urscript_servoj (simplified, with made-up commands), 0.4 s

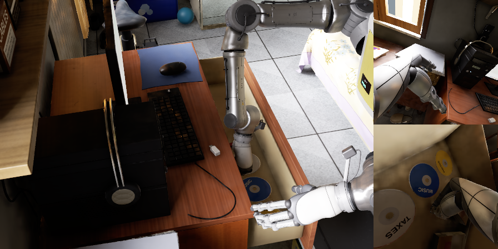R joints 98 28 -131 98 -136 14 -153, 546 -84 623, 37 -27 -89, -6 95 -31, 0, tips 17 42 134, 18 55 135, 7 48 67, -11 46 60. L joints 16 46 24 135 61 -86 75, 566 374 1021, 37 -71 -60, -89 -45 -3, 104, tips 9 10 133, 25 -112 135, 6 -113 135, -11 -113 131. Torso joints 592. Camera 842 1029 1852, -9 -75 -65, -98 17 -6
right: servoj([1.7104, 0.4869, -2.2925, 1.7064, -2.3728, 0.2454, -2.6722])
right: rq_move(255)
right: set_thumb([0.017, 0.042, 0.134])
right: set_index([0.018, 0.055, 0.135])
right: set_middle([0.007, 0.048, 0.067])
right: set_ring([-0.011, 0.046, 0.060])
left: servoj([0.2874, 0.7965, 0.4109, 2.3501, 1.0596, -1.5065, 1.3172])
left: rq_move(0)
left: set_thumb([0.009, 0.010, 0.133])
left: set_index([0.025, -0.112, 0.135])
left: set_middle([0.006, -0.113, 0.135])
left: set_ring([-0.011, -0.113, 0.131])
set_torso([0.592])

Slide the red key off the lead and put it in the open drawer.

right: servoj([1.6964, 0.4562, -2.3131, 1.6612, -2.3623, 0.2269, -2.6661])
right: rq_move(254)
right: set_thumb([0.019, 0.063, 0.125])
right: set_index([0.022, 0.034, 0.126])
